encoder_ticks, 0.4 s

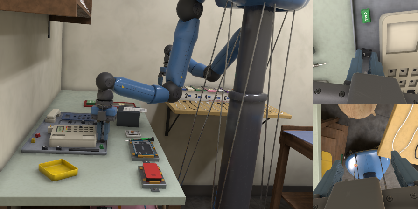R joints -17 28 86 0 -114 17, 567 -66 136, 0 0 -100, 0 -100 0, 94. L joints 87 3 102 0 -105 54, 96 585 27, 0 0 -100, 62 79 -1, 16. Torso joints 751. Base. Camera -1040 1137 441, 80 -57 -21, -56 -82 8
1853,2371,3023,2048,750,2243,94,3043,2079,3211,2047,851,2665,16,751,0,0,2048

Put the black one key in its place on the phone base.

1853,2371,3022,2048,750,2243,94,3027,2121,3250,2046,774,2542,12,751,0,0,2048
